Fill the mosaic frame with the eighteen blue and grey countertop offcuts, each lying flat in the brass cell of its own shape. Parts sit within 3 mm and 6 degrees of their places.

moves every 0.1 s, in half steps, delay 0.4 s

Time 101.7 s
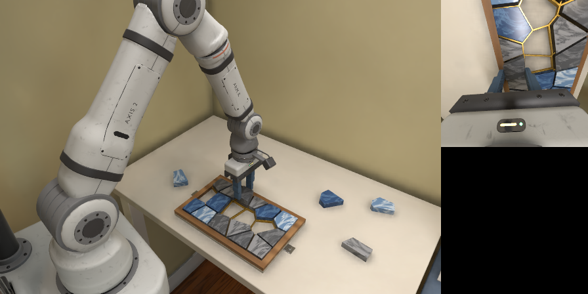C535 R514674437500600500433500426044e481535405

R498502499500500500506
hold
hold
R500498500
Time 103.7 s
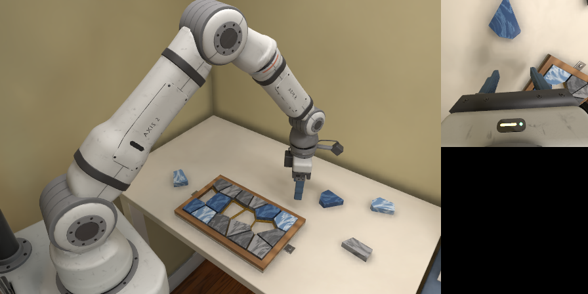C535 R556671438500600500490500401068e501548402

R520504500501490498500
hold
hold
hold
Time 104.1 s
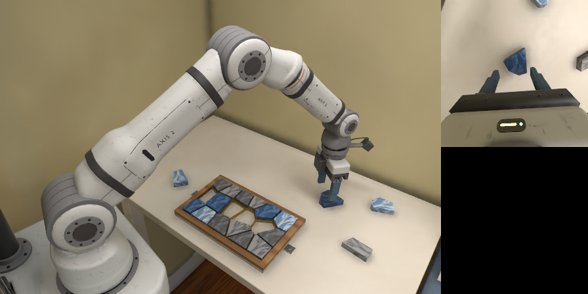C535 R575673439500600500518500402068e510560402

R497508501
R497516501
R498518499
R500516500
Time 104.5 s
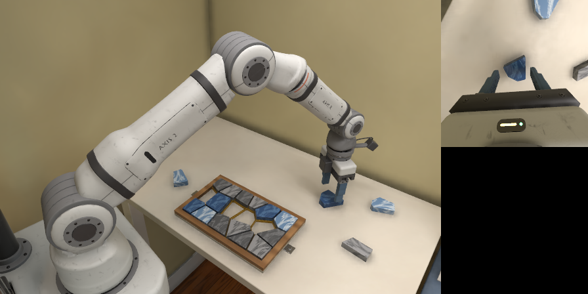C535 R578674439500600500522500403068e512562402

R500514500500502500500
R500510500
hold
R498502499500500500460
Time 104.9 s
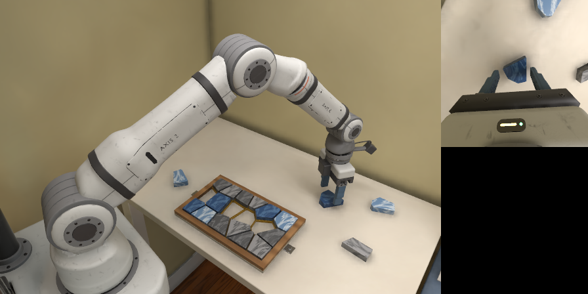C535 R577677439500600500522500403068e512563403

R498500499500500500460
R500500500500500500460
R500500500500500500460
R500500500500500500490
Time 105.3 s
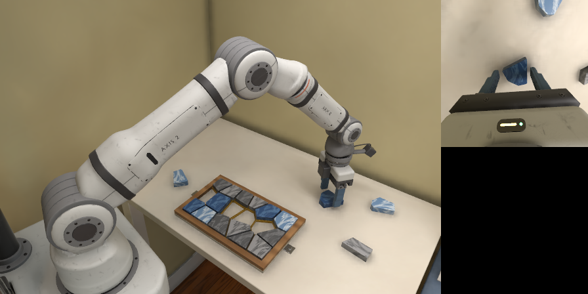C535 R578679439500600500521500402068e513564403

R500500500500500500490
R500498500500500500490
R500488500
R498478499
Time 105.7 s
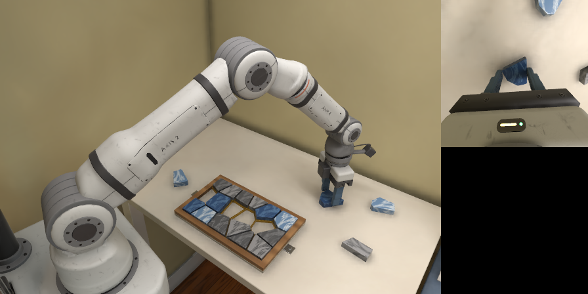C535 R577679439500600500521500402053e513564403

R491468496500510500500
R481462494500524500500
R465464489500542500500
R449474482500560500500
R437484479500574500500
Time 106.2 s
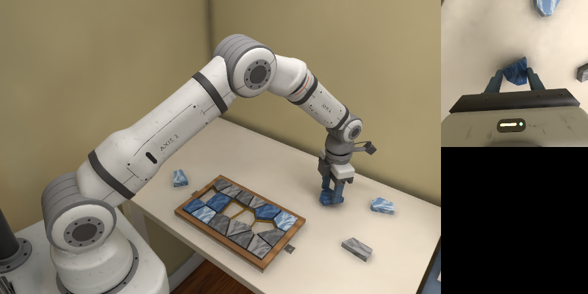C535 R577676439500600500521500402053e512563403

R432492477500582500500
R430498476499584502500
R430498476499584502500
R430498476500586500500
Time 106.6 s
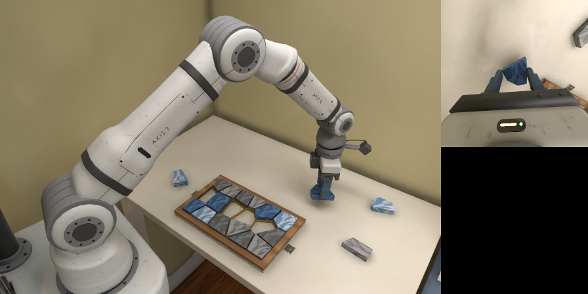C535 R568670436500600500484500401053e507554400

R429498478500586500500
R429498478500586500500
R430498476499586502500
R430498476499586502500
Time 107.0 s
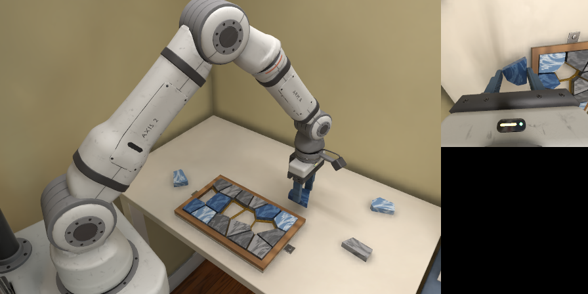C535 R553669430500600500428500430053e499545398

R430498476500586500500
R430500476500586500500
R432502477502584501500
R437506479502578501500
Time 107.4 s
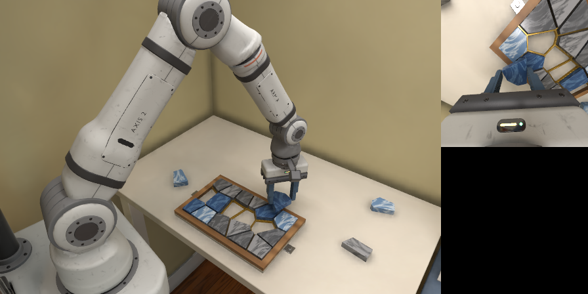C535 R538669425500600500401500488053e492538396

R444508482499568502500
R458508486499550502500
R474506491500532500500
R487502494500516500500
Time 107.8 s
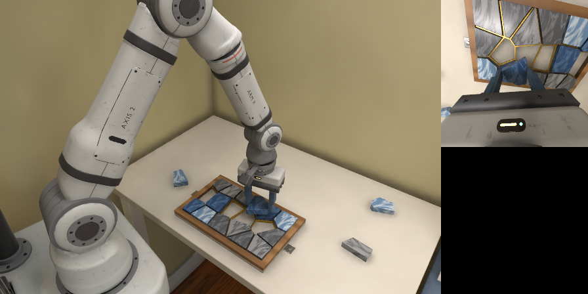C535 R523670420501600501413500550053e485532393

hold
hold
R500506500
R500512500
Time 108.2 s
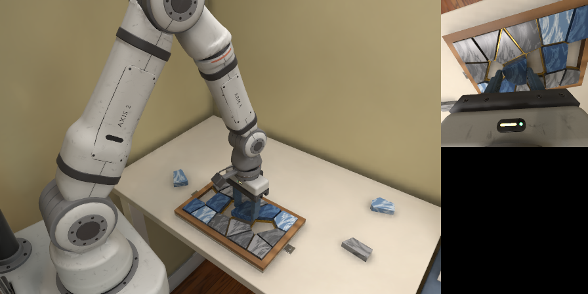C535 R515672417500600500435500576053e481530393

R502514501
R502514501
R500516500
R500516500
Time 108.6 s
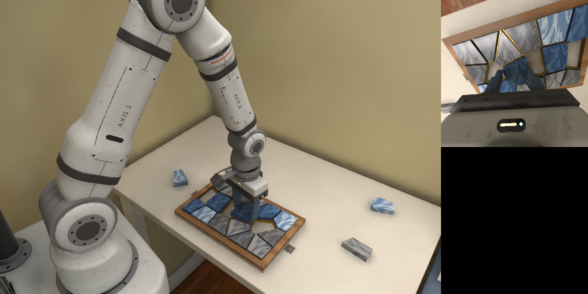C535 R515672417500600500435500576053e482530393

R500510500
R500504500500500500510
R498502499500500500505
hold
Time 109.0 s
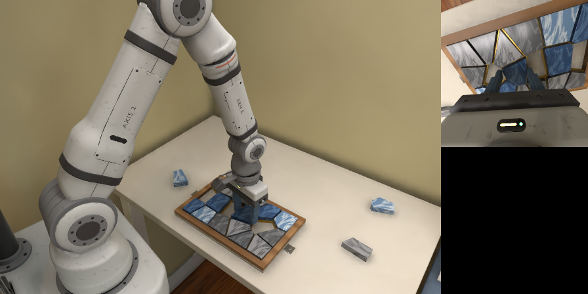C535 R515676417500600500435500576053e484532395

R500500500
R500498500
R500488500
R502478501
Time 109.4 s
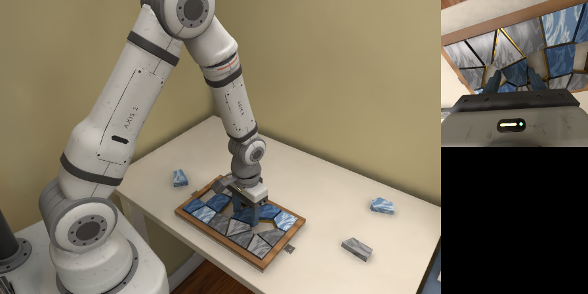C535 R515677417500600500435500576058e485533396

R514476502500506500500
R535480505500510500503
R564486508500518500500
R588490513500526500500
R607494514500532500500
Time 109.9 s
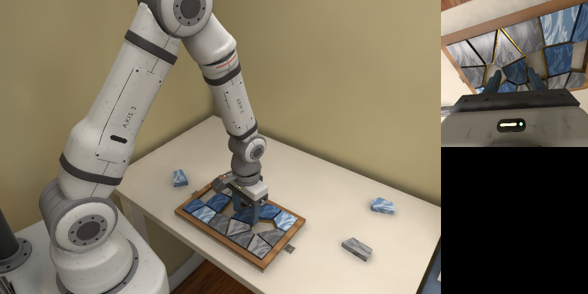C535 R515675417500600500435500576058e484532395

R618498515500536500500
R624500515500538500500
R624500515500536500500
R624500517501536498500
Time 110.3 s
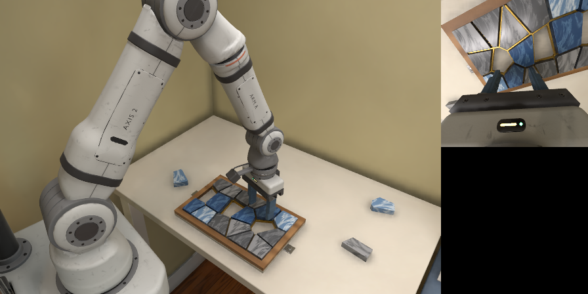C535 R528671419500600500445500584061e487534393

R624500517501538498500
R624500517501538498500
R624502517499536497500
R624502517498536499500
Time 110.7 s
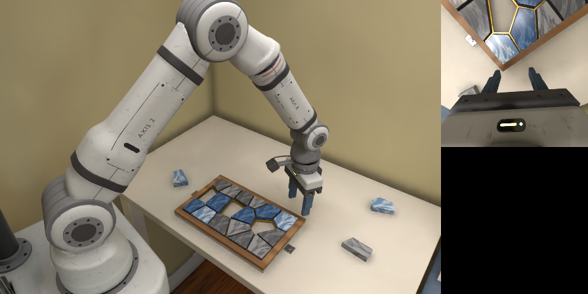C535 R554671423499600500470500596061e500544394

R622504516500536500500
R614506515501534498500
R601510514502530496500
R573510512501520498500
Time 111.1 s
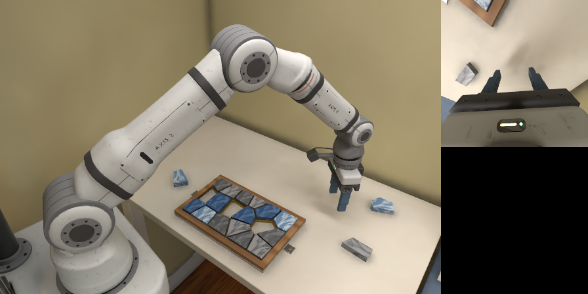C535 R581671427500600500498500600061e513559395

R545508507501512498500
R523502503501506498500
hold
hold
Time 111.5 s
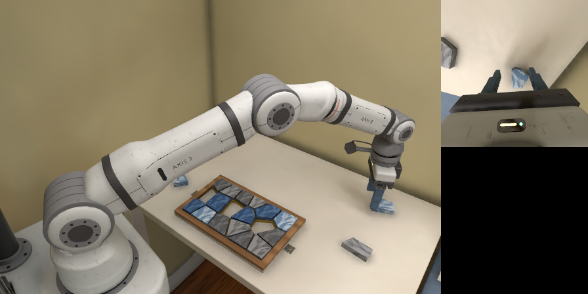C535 R606672430499600500524500597061e525584397

hold
R500506500
R500514500
R502518501
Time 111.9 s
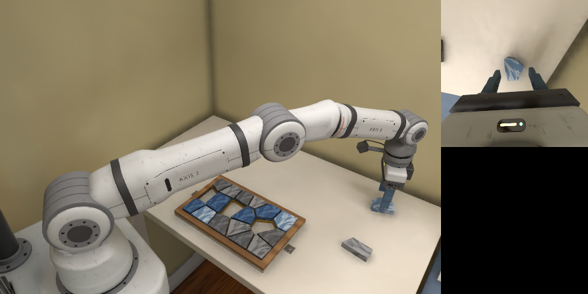C535 R612674431499600500530500596061e528596397

R502518501
R500514500
R498508499
R498504499
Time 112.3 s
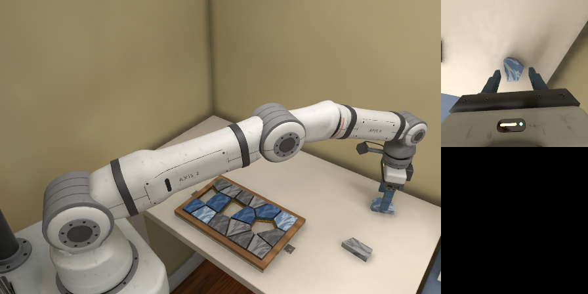C535 R612675431500600500529500596061e528597397

R500502500501500498460
R500500500501500498460
R500498500500500500460
R500498500500500500460
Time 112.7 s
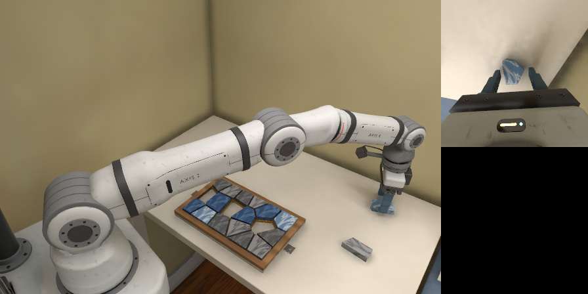C535 R612678431500600500529500596061e529599397

R500500500500500500460
R500500500500500500490
R500498500500500500490
R500490500500500500490
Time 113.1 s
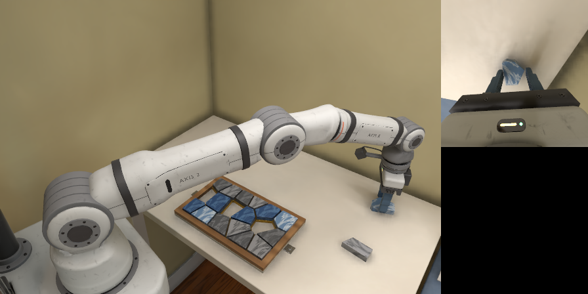C535 R612678431500600501529499596047e529599397

R498478499
R486466496500498500500
R470462493500494500500
R444466488500490500500
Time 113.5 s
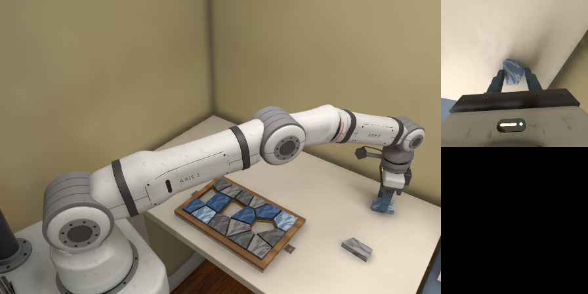C535 R613678431500600500529499596046e529598397

R420474482500486500500
R400482478500482500500
R390492476499478502500
R387498474499478502500
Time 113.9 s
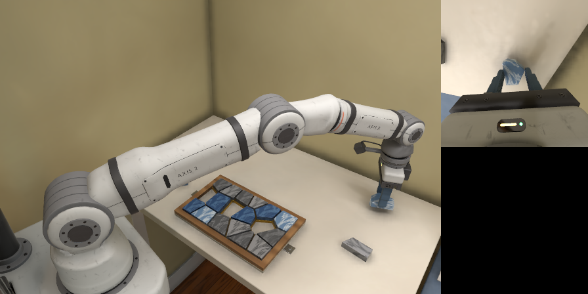C535 R610673431500600501527499596046e527589397

R386500472499480502500
R386498472499480502500
R387498474499478502500
R386500476499478502500
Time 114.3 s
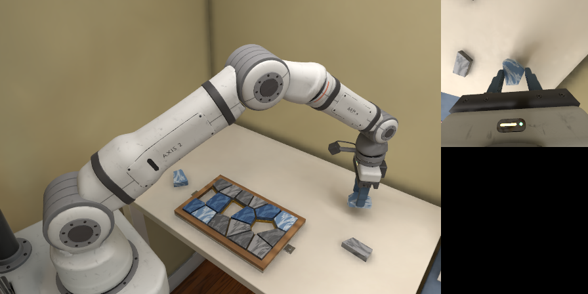C535 R589669426501600501514499599046e516563394

R387500474499480502500
R387500474499480502500
R390502476499478502500
R399504477499480502500
